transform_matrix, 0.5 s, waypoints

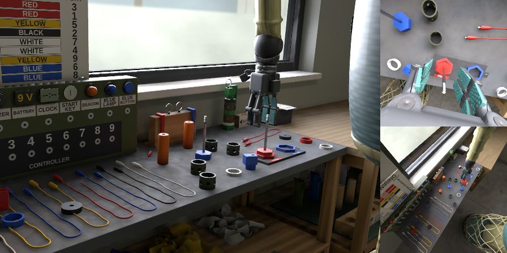R 555 -425 126, 0 0 -100, -27 -96 0, 60. Base. Camera 5 784 423, 54 -80 -24, -82 -57 5
matrix: 0.963 -0.271 0.002 0.555 -0.271 -0.963 -0.001 -0.425 0.002 0.000 -1.000 0.126; gripper: 0.060
base: 0.000 0.000 0.000

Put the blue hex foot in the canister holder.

matrix: 0.968 -0.252 0.003 0.598 -0.252 -0.968 0.000 -0.381 0.003 -0.001 -1.000 0.174
